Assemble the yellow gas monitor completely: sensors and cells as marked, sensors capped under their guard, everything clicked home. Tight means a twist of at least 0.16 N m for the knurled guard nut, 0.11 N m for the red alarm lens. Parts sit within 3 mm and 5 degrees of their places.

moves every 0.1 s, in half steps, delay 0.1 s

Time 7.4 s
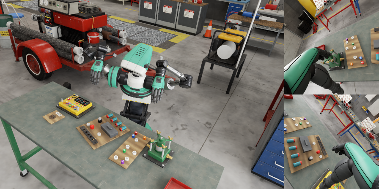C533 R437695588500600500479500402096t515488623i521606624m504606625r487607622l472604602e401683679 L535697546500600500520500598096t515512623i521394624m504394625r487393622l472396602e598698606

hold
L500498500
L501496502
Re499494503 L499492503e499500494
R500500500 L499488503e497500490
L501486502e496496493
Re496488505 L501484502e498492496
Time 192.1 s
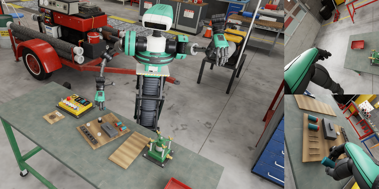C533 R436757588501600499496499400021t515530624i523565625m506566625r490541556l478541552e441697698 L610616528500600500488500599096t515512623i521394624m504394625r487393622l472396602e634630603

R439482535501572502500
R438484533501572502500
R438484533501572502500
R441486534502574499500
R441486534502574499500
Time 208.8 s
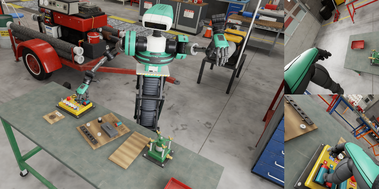C533 R400753597499600499446499416057t515511624i524583626m507583626r490542564l478540558e439695699 L610616528500600500488500599096t515512623i521394624m504394625r487393622l472396602e634630603

R501516502
R503516505r500499501l500499501
R503522505
R501526506
R501526506
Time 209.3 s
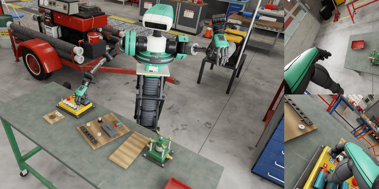C533 R399755595499600499446499416056t514512624i524583626m507582626r490540566l479539559e438696697 L610616529499600500488500599096t515512623i521394624m504394625r487393622l472396602e634630603

R501528506
Rt502499501
Rt503499501
hold
Rt504498501
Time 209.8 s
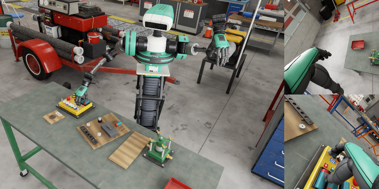C533 R399755595500600500446500416056t513512624i524583626m507582626r490540566l479539559e438696696 L610616529499600500488500599096t515512623i521394624m504394625r487393622l472396602e634630603

R499526507
R498516505
R497506504t505496502i500501500m500502500
R497492499t505494501
R505482497
R530478484498504501500t500498500
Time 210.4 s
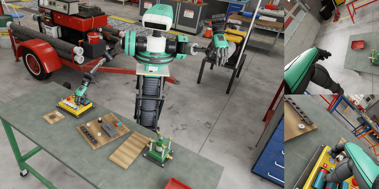C533 R399754595500600500446499416061t518508625i524583626m507584626r490540566l479539559e438696697 L609616528500600500488500599096t515512623i521394624m504394625r487393622l472396602e634630603

R555482471498506501500t497501500
R576490456498508501500t497502500e513528477
R587498451500508500500t498502499
R592504448502508499500t499501499
R592506448500508500500
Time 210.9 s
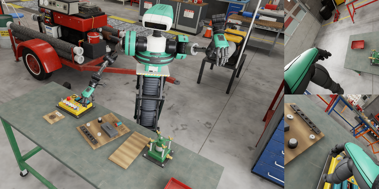C533 R419752585499600500440499420060t516509625i524584626m507584626r490540566l479539559e442704690 L610616528500600500488500599096t515512623i521394624m504394625r487393622l472396602e634630603

R592506448500510500500
R592508448499510498500
R592510448500508500500
R593512450500508500500
R593512450500508500500e539532438
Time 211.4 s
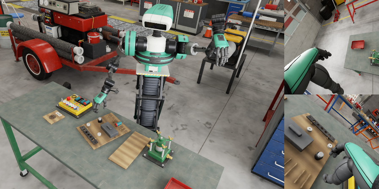C533 R443754571499600499433499426060t515509624i524584626m507584626r490540566l479539559e451715675 L610616528500600500488500599096t515512623i521394624m504394625r487393622l472396602e634630603

R593514450499508498500e543530436
R592516448499508498500e549526435
R589520450500508500500
R579518457500508500500
R565520465500506500500
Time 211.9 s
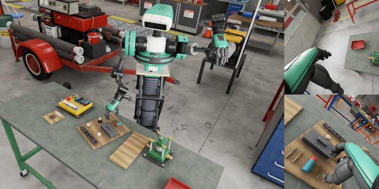C533 R467759558499600499427499431060t515509624i524584626m507584626r490540566l479539559e464721659 L610616528500600500488500599096t515512623i521394624m504394625r487393622l472396602e634629603

R546520475500504500500
R528518485
R512510493
hold
hold
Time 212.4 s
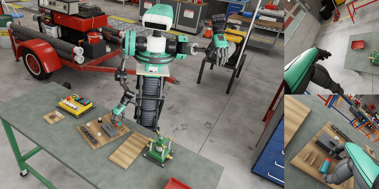C533 R474762554499600500426499433060t515509624i524584626m507584626r490540566l479539559e470722654 L610616528500600500488500599096t515512623i521394624m504394625r487393622l472396602e634630603

hold
R497506504499506498500e493500499
R497514506499510498500e490498499
R497524504
R498528501t500503500i500498500m500497500
R500524500t500509500i500492500m500491500
